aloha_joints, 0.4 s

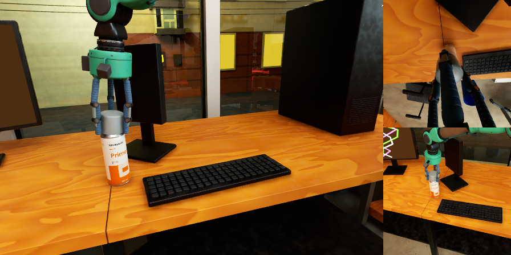R joints -63 59 13 41 1 58 26, 505 926 169, 6 13 -99, 59 -80 -7, 64. Torso joints 244. Camera -121 866 343, 92 -24 -30, -27 -96 -4
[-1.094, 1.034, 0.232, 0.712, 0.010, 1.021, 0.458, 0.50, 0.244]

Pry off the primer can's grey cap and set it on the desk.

[-1.112, 1.080, 0.155, 0.638, 0.001, 1.212, 0.480, 0.43, 0.245]
